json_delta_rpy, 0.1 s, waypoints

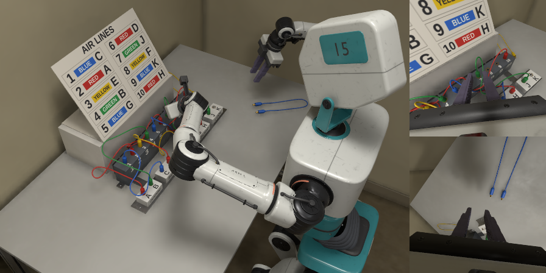R 455 -395 156, 35 0 -94, -67 70 -25, 36. L 642 -56 152, 65 -37 -67, -49 -87 0, 28. Base. Camera -19 857 1173, 34 -60 -72, -87 -50 1

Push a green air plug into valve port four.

{"right": {"rotation": {"roll": 0.1, "pitch": -0.2, "yaw": -0.3}}, "left": {"position": {"x": -0.1, "y": 0.0, "z": -2.3}, "rotation": {"roll": 0.2, "pitch": 0.3, "yaw": 0.2}}, "base": {"forward": -0.1, "left": 0.1, "turn_left": 0.0}}
